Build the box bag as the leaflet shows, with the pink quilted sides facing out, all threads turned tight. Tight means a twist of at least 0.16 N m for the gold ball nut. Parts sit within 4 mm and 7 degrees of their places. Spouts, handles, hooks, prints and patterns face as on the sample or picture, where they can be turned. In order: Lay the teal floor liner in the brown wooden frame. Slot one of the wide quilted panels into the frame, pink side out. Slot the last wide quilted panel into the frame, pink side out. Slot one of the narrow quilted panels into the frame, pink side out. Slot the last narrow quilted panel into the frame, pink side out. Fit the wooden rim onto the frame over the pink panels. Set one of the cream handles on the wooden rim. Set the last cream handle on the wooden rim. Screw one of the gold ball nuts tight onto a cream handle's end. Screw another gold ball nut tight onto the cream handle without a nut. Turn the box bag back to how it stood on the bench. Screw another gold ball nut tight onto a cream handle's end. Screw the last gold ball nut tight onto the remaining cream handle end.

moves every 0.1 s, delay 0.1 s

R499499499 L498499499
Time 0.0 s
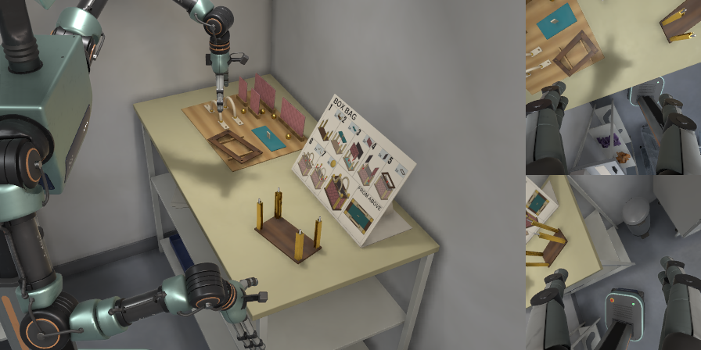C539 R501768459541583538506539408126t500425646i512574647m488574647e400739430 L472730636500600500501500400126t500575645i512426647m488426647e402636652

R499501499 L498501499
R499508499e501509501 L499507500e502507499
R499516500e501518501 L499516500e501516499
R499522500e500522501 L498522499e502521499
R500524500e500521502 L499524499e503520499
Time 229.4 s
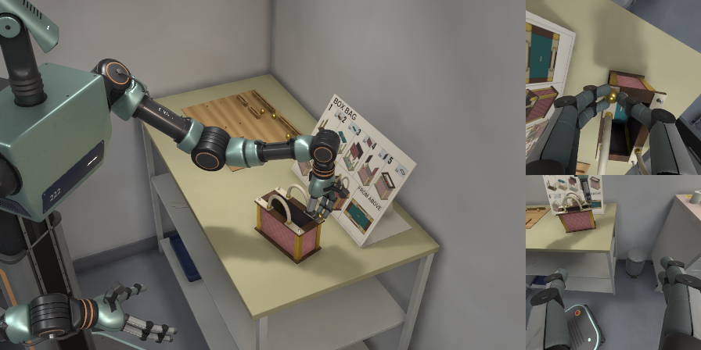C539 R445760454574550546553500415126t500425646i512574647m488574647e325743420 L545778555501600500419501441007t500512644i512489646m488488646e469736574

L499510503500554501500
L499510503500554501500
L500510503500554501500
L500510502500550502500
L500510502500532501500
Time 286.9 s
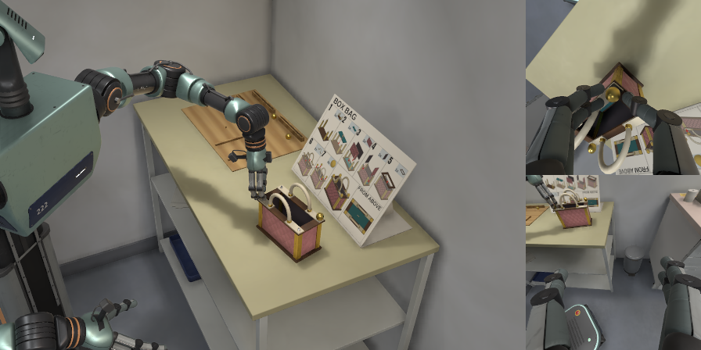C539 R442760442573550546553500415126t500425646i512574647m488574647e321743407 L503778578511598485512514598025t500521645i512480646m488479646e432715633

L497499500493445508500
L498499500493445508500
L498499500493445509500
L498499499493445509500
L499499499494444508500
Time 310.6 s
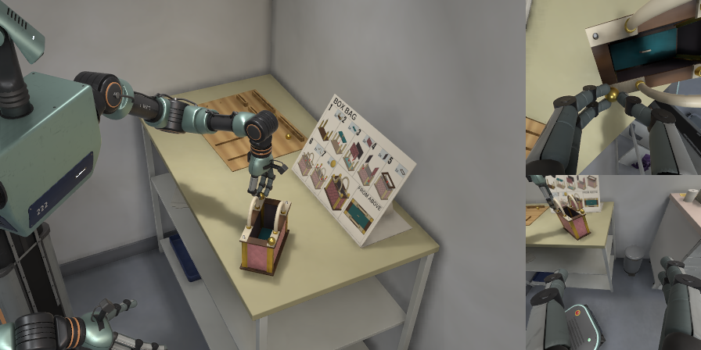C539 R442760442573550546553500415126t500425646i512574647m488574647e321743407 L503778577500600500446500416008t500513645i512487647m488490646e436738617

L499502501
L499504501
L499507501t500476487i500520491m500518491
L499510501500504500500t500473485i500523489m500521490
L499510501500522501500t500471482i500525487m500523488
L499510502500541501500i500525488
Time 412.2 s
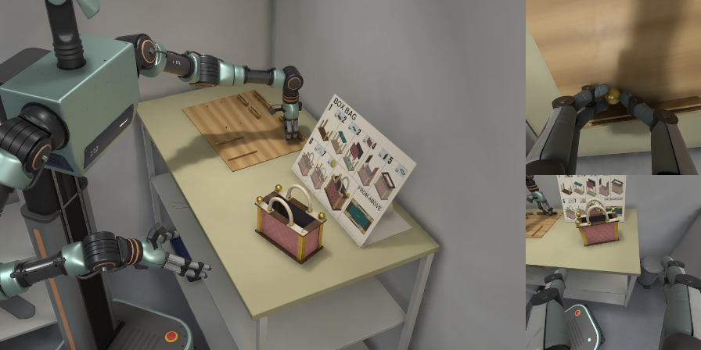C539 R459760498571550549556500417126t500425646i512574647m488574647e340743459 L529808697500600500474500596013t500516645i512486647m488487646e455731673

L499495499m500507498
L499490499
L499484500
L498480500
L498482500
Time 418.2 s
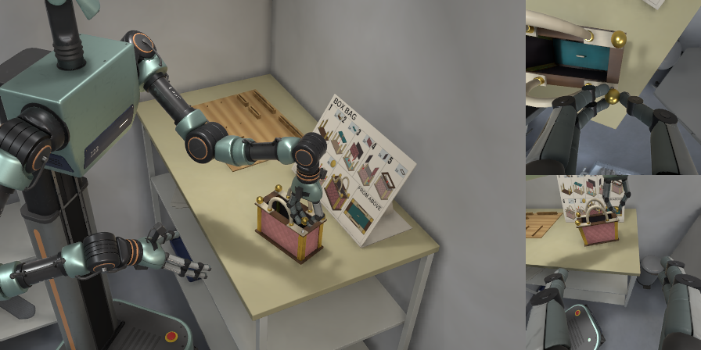C539 R459760498571550549556500417126t500425646i512574647m488574647e340743458 L534772543501600500576499435012t500516645i512486646m488488646e465734579

L497509500
L498509500
L498508501499500500500
L499507501
L500505501
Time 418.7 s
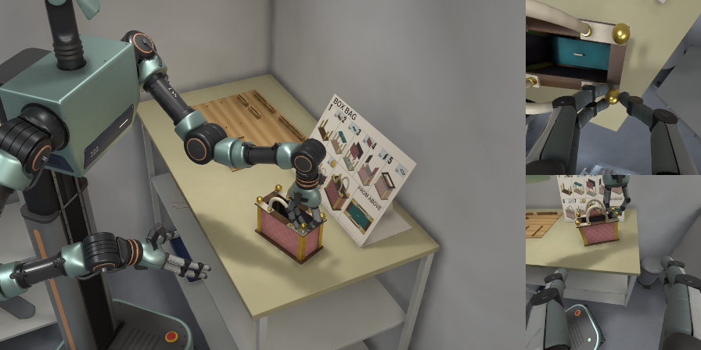C539 R459760498571550549556500417126t500425646i512574647m488574647e340743458 L533777542500600500576500435012t500516645i512486646m488488646e464736579

L499504502
hold
L499500501
hold
hold
L499500501500503500500t500486494i500511496m500511495
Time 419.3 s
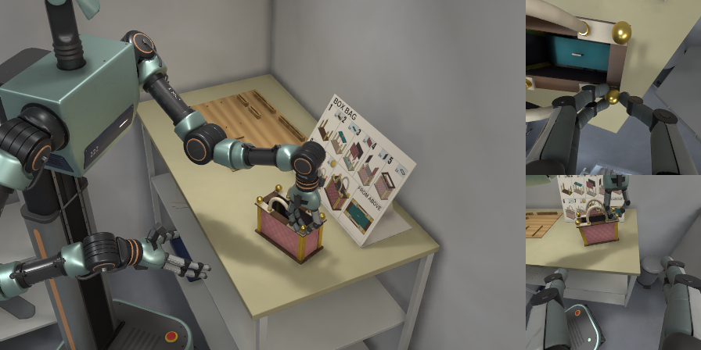C539 R459760498571550549556500417126t500425646i512574647m488574647e340743458 L533779542500600500576500435012t500516645i512486646m488488646e464736580

L499501501500509500500t500484493i500512495m500512495
L499500501500526500500i500513495
L499500501500543500500
L499500501501551502500
L499500501502552503500
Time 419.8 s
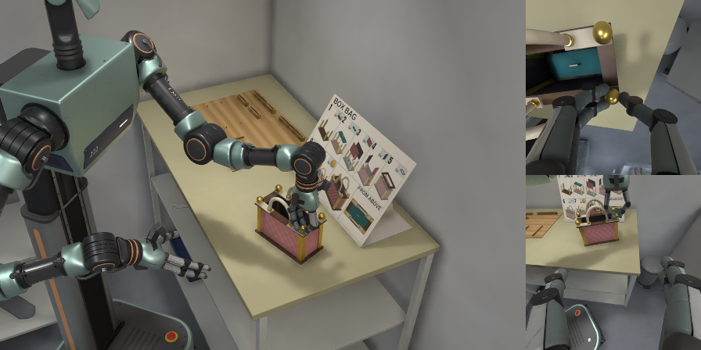C539 R459760498571550549556500417126t500425646i512574647m488574647e340743459 L533779542500600500547500412011t500515645i512487646m488488646e464736580

L499500501502552504500
L499500501501553505500
L500500501500553506500
L500500502500552507500
L500500502499551507500
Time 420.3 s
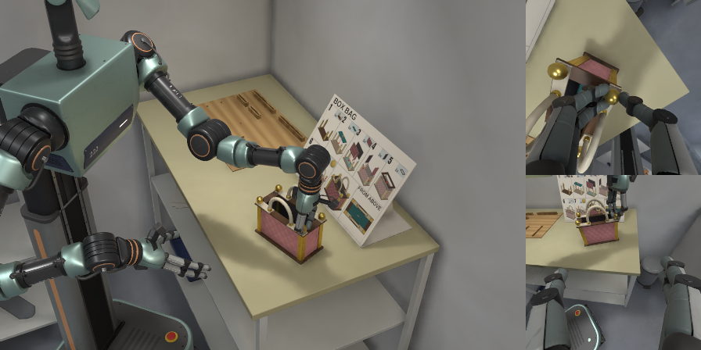C539 R459760498571550549556500417126t500425646i512574647m488574647e340743459 L533779542493600506446502416011t500515645i512487646m488488646e468730578

L500500501499552508500
L500500501497552507500
L500500502496552507500
L500500502495552506500
L500500501494552506500
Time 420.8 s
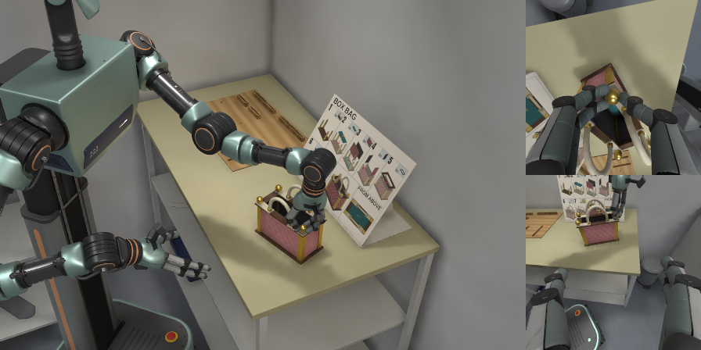C539 R459760498571550549556500417126t500425646i512574647m488574647e340743459 L533779542489599511401491487011t500516645i512487646m488488646e471725577

L500500501494552506500
L500500501494552506500t500483493i500511497
L499500501494551506500
L499500501494551506500
L500500501494551506500
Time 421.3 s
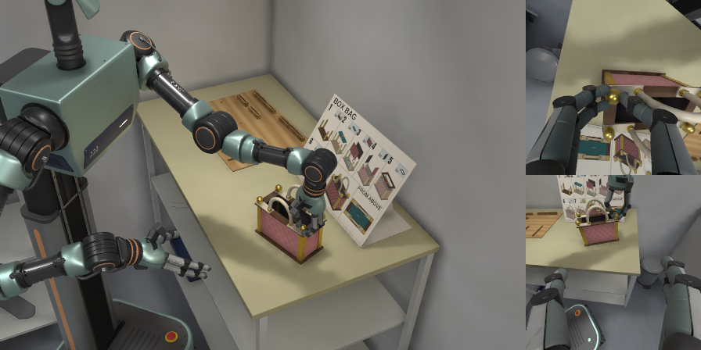C539 R459760498571550549556500417126t500425646i512574647m488574647e340743459 L533779542489599511442485580011t500516645i512487646m488489645e471725578

L500500501494552506500
L499500501494552505500
L499500501494552505500
L500500501494552506500
L500500501494553506500
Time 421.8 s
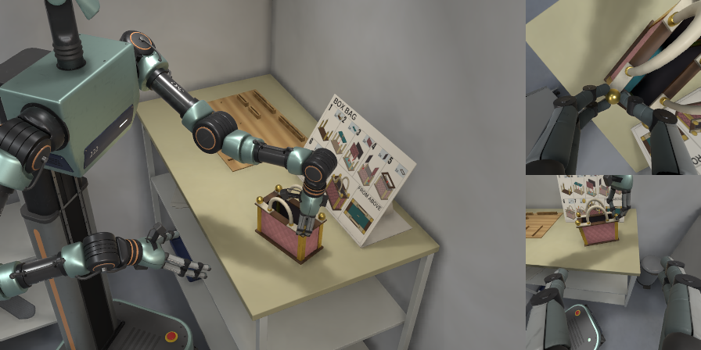C539 R459760498571550549556500417126t500425646i512574647m488574647e340743458 L533779542489599511524492597011t500516645i512487647m488489645e471725578

L499500501494553506500t500483492i500512495m500509497
L499500500494553505500
L499500500494551505500
L499500500494552506500t500488495i500510496m500508497
L498500500494552506500t500496499i500504499m500503499
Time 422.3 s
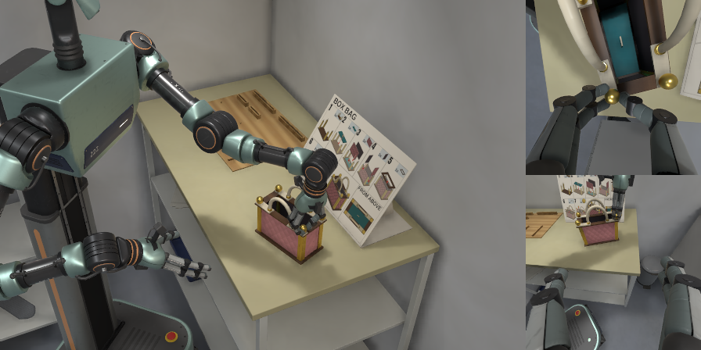C539 R459760498571550549556500417126t500425646i512574647m488574647e340743458 L533779542489599511596508526011t500515645i512486647m488488646e472724577

L498500501495549505500t500501501i500499500m500500499
L499500501497531503500t500503501i500499500m500499500
L499500502499508501500t500504500i500498499m500498499
L500499502504479499500t500504499i500497499m500496500
L500498502508456497500t500505500i500494499m500493500
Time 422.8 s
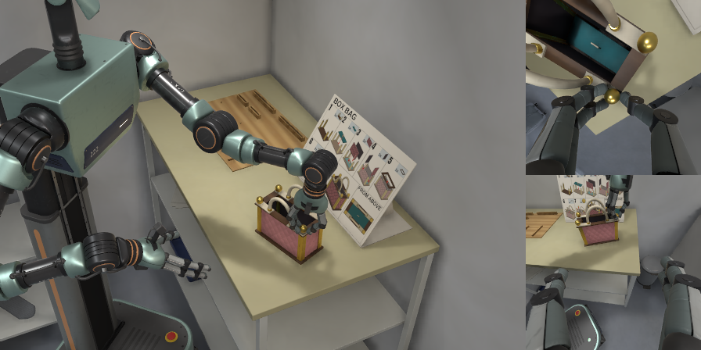C539 R459760498571550549556500417126t500425646i512574647m488574647e340743458 L533779542489599511596514475016t500518645i512483647m488486646e472723577

L500496502508446495500t500502501m500494501
L499497503507445493500t500501501i500498500
L499497503507444492500
L498497503508445493500i500501500
L498497502508445493500
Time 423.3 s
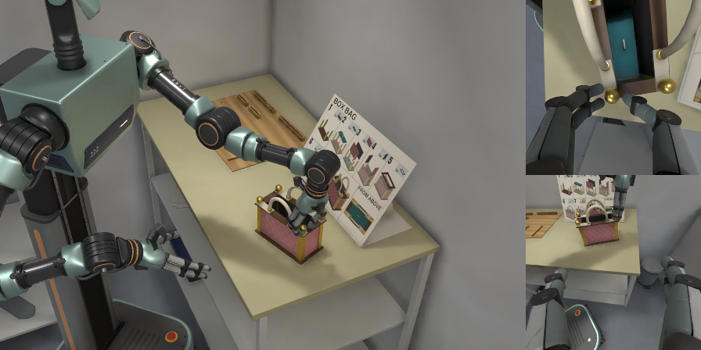C539 R459760498571550549556501417126t500425646i512574647m488574647e340743458 L534779542487598513580503560025t500521646i512479647m488480646e473721577

L498497502507445492500
L498497502507445492500
L498497502507445493500
L498496501507444493500
L498497501508445493500
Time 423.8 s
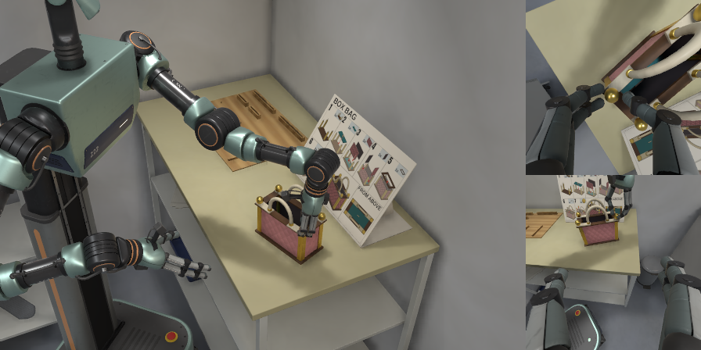C539 R459760498571550549556501417126t500425646i512574647m488574647e340743458 L533777542487598513490485598025t500522646i512479647m488480646e473721577

L498499501508446493500
L498499501507445492500
L498499501507445492500
L498499501508445492500
L499499500508444492500
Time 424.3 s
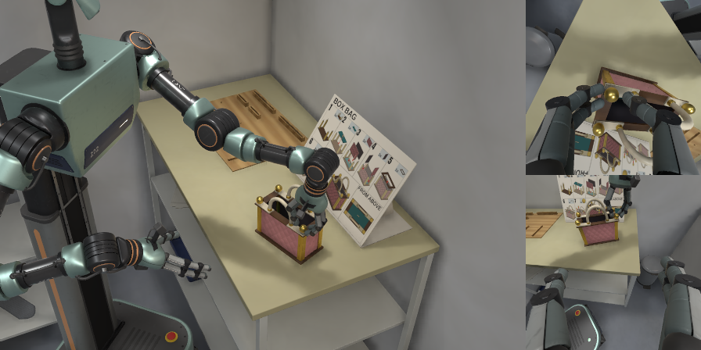C539 R459760498571550549556500417126t500425646i512574647m488574647e340743458 L533777542487598513406483530025t500522646i512479647m488480646e473722577

L499499500507445493500
L499499501507445493500
L500500501507445492500
L500500501508444492500
L499501501508444492500
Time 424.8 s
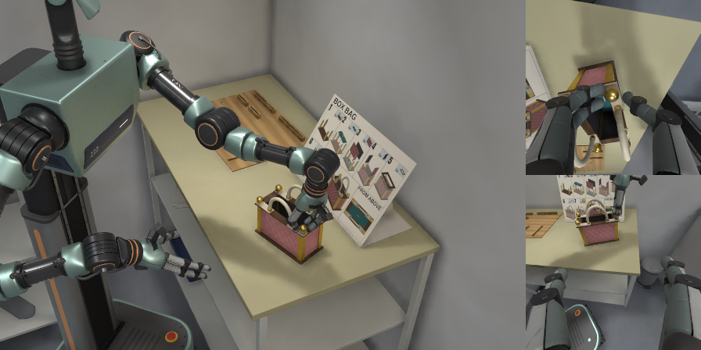C539 R459760498571550549556500417126t500425646i512574647m488574647e340743458 L533777542487598513425499434025t500522646i512479647m488480646e473720577

L499501501507444492500
L499501501507445492500
L500501502507445493500
L500501502507446493500t500495500i500504500m500504500
L500500502506444492500t500494500i500505500m500505500
